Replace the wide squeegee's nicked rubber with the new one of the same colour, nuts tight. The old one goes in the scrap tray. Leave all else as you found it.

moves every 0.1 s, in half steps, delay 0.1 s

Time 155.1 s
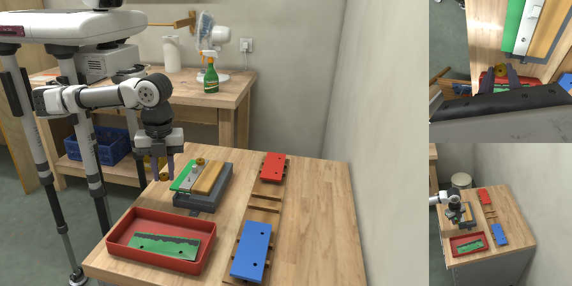C528 R467609411500600500599500516026e387570448

R572504534500400500500e551484491
R560506528500406500500e544494491
R539512518499426498500
R518516507499448498500
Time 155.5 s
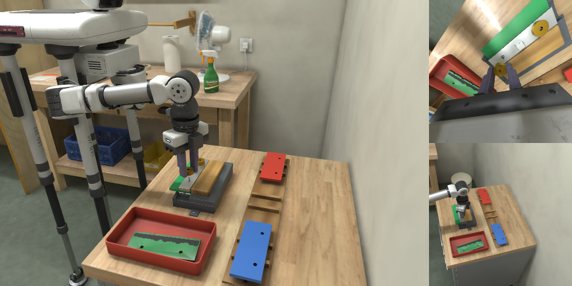C528 R482610418500600500565500576026e398569446

R503512503499472498500
hold
hold
hold
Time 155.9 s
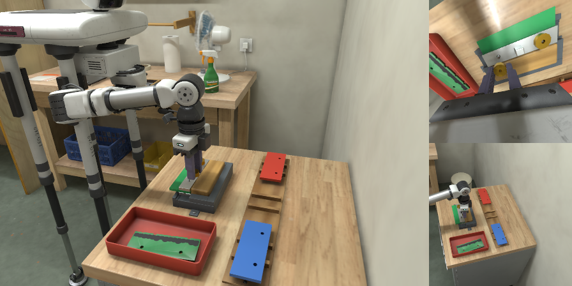C528 R484612419500600499545500590026e399571445

hold
R498500501
R495502502501500502500
R491504504
R489504505
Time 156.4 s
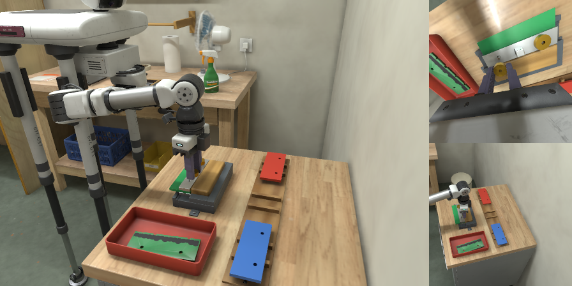C528 R483612419500600500545500589026e399571445

R489504505
R489502505502500499500
R491504504
R491504504
